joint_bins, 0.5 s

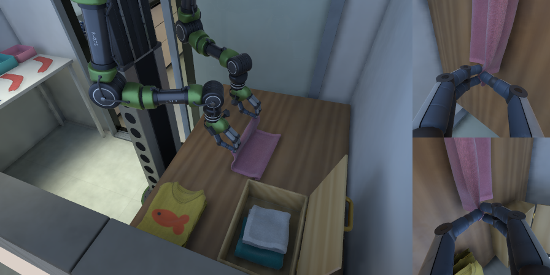R joints -27 -19 108 2 -93 27, 383 -104 109, 58 0 -81, 81 0 58, 0, tips 0 -7 142, 12 7 145, -12 8 145. L joints -25 -19 109 1 -93 25, 383 115 109, 59 0 -81, -81 0 -59, 0, tips 0 6 142, 12 -7 144, -12 -7 144. Torso joints 795. Base. Camera 659 -713 813, -39 61 -69, 87 48 -7

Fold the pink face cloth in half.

143 155 97 137 106 115 0 128 128 128 128 128 128 128 128 128 142 156 97 136 105 115 0 128 128 128 128 128 128 128 128 128 128 128 128 128
